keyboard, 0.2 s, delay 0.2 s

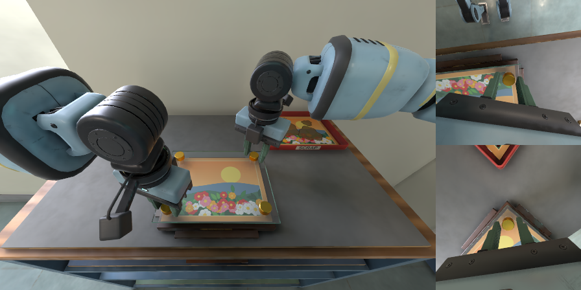R 101 315 291, 1 100 1, 81 -1 -58, 34. L -105 317 145, -2 100 0, -94 -2 34, 34. Base. Head 0 44. Camera 395, 0 69 72, 100 0 0

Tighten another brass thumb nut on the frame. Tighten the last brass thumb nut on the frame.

R> q26 L> i1 q26
